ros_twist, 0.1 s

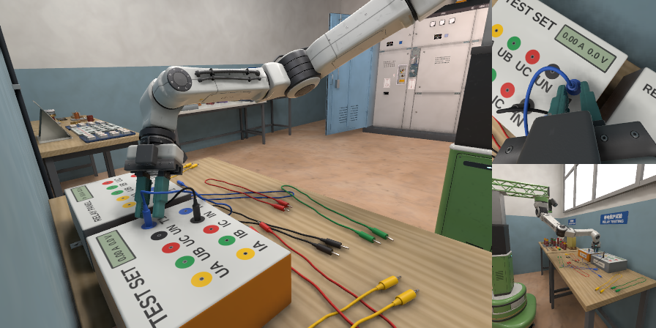R 915 -223 116, 36 45 -82, 78 -63 0, 21. Base. Camera 999 238 335, -52 -80 -31, -83 56 -6

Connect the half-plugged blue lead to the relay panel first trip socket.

twist: {linear: {x: -0.029, y: -0.039, z: 0.103}, angular: {x: 0.00, y: 0.00, z: 0.00}}
gripper: {position: 0.022}
cmd_vel: {linear: {x: 0.000, y: 0.000}, angular: {z: 0.00}}
